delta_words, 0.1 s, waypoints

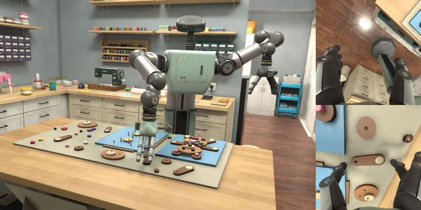R -24 420 1065, 1 100 -1, -13 -1 -99, 108, tips 0 -64 145, 23 103 129, 0 62 147, -23 103 129. L 594 191 1469, 0 100 0, -99 0 -14, 126, tips 0 76 145, 23 -74 147, 0 -74 147, -23 -74 147. Base. Camera 1324, 1 19 98, 100 -4 0

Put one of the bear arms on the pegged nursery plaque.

R down 12 tipaway 0 open 1t500499500i500500500m500500500r500500500 L right 1 up 1 near 1 B500500500
